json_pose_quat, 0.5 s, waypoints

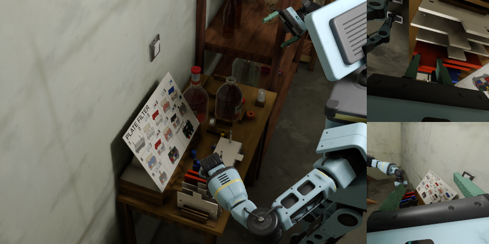R 393 -169 578, 47 88 -7, 81 -40 43, 110. L 424 269 138, 3 -38 -93, 100 7 0, 35. Base. Camera 67 1290 1544, 31 -64 -71, -90 -44 0
{"right": {"position": [0.393, -0.169, 0.578], "rotation": [0.215, -0.528, -0.506, -0.647], "gripper": 0.110}, "left": {"position": [0.424, 0.269, 0.138], "rotation": [0.142, 0.668, 0.719, -0.129], "gripper": 0.035}, "base": [0.000, 0.000, 0.000]}

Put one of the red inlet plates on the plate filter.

{"right": {"position": [0.393, -0.170, 0.578]}, "left": {"position": [0.425, 0.267, 0.239], "rotation": [0.147, 0.667, 0.717, -0.138], "gripper": 0.025}}
